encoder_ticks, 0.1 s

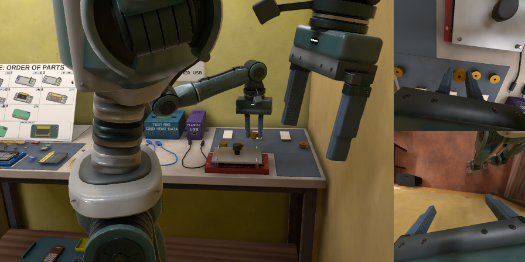R joints 12 133 -15 141 127 -68 28, 224 -331 337, -17 2 -98, -1 100 2, 110. L joints 10 28 7 92 27 -104 60, 410 408 62, 1 0 -100, -91 42 -1, 27. Torso joints 505. Base. Camera 2 -751 500, 18 93 -33, 98 -20 -3
2184,3559,1881,3648,3492,1275,2368,110,2158,2361,2122,3098,2352,862,2732,27,505,0,0,2048

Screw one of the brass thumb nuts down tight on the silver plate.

2184,3559,1881,3648,3491,1276,2368,110,2082,2279,2220,3219,2278,791,3000,23,505,0,0,2048
